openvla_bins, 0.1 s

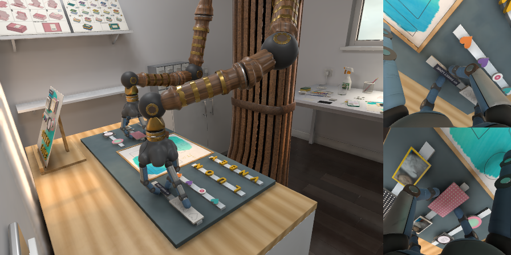R -282 32 1263, 6 93 37, -79 27 -55, 60, tips 0 -39 179, 146 0 157, 0 40 179, -146 0 157. L -98 199 808, 6 93 37, 79 -27 55, 20, tips 0 19 179, 146 0 157, 0 -20 179, -142 0 161. Base. Camera 505, -6 -93 -36

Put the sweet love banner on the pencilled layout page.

128 128 128 128 128 128 74 128 132 127 126 128 129 128 123 127 130 128 129 128 128 128 128 128 128 20 128 123 127 124 128 131 128 133 126 130 128 130 128 128 128
